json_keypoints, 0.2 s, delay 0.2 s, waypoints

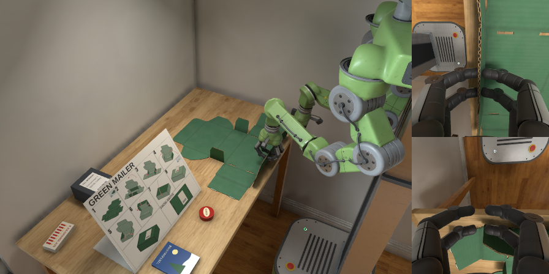R 303 -195 35, 11 -9 -99, 3 100 -8, 14, tips 19 -15 130, 18 15 130, -18 15 130, -18 -14 131. L 357 42 53, 0 0 -100, 100 -2 0, 1, tips 18 9 131, 18 -8 132, -18 -8 131, -18 8 132. Base. Camera 46 1112 1042, 39 -67 -63, -87 -49 -1
{"right": {"points": [290.3, -184.8, 153.8, 302.6, -212.2, 36.3, 303.4, -178.1, 33.4], "thumb": [18.5, -15.3, 130.3], "index": [18.4, 14.9, 130.4], "middle": [-18.4, 14.7, 130.5], "ring": [-18.4, -14.5, 130.6]}, "left": {"points": [357.2, 41.7, 172.6, 367.7, 41.5, 52.6, 347.0, 42.0, 52.6], "thumb": [18.3, 8.9, 131.1], "index": [18.4, -7.8, 131.7], "middle": [-18.4, -8.0, 131.3], "ring": [-18.4, 8.3, 131.7]}, "base": [0.0, 0.0, 0.000]}

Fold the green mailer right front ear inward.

{"right": {"points": [306.5, -189.5, 153.2, 318.8, -216.9, 35.8, 319.7, -182.8, 32.9], "thumb": [18.5, -15.5, 129.4], "index": [18.4, 15.2, 130.3], "middle": [-18.4, 14.9, 130.3], "ring": [-18.4, -15.1, 130.6]}, "left": {"points": [356.6, 43.5, 165.5, 367.0, 41.5, 45.6, 347.0, 42.0, 45.5], "thumb": [18.3, -4.2, 121.0], "index": [18.4, 13.8, 115.1], "middle": [-18.4, 12.6, 115.7], "ring": [-18.4, -12.9, 115.9]}, "base": [0.2, 0.4, 0.000]}
